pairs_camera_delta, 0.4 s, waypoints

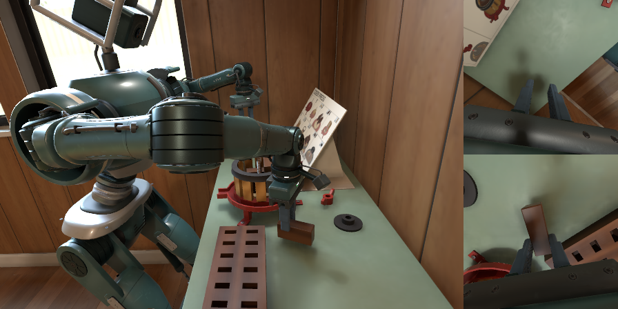R 137 161 666, 10 92 38, -50 38 -78, 29. L 62 -125 1116, 10 93 37, -90 24 -36, 26. Base. Camera 480, -10 -92 -38

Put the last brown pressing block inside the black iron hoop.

R: position x=-17 y=-97 z=-29 rotation rx=+0.1 ry=+2.5 rz=+1.4 grip=-14 | L: position x=+0 y=+0 z=+0 | base forward=+0 left=+0 turn_left=+0.0
